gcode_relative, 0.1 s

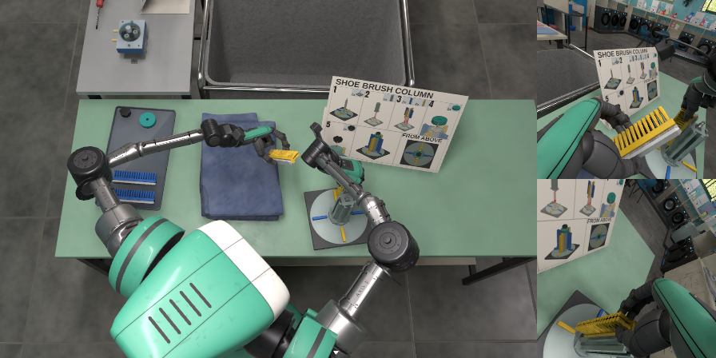R 517 -94 215, -14 -12 -98, 60 -80 1, 10, tips 14 33 123, 23 58 125, 6 58 125, -10 43 56, -22 42 51. L 482 113 242, -11 -76 -64, -99 14 1, 38, tips 15 -21 124, 24 -73 125, 6 -73 125, -10 -43 56, -22 -42 51. Base. Camera -36 -137 1531, 32 17 -93, 50 -86 1

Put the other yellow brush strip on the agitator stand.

T1 G91 G1 X0.1 Y0.5 Z-8.5 A0.1 B-0.1 C0.0 S0.0
T2 G91 G1 X0.0 Y0.0 Z0.0 A0.0 B0.0 C0.0 S22.4
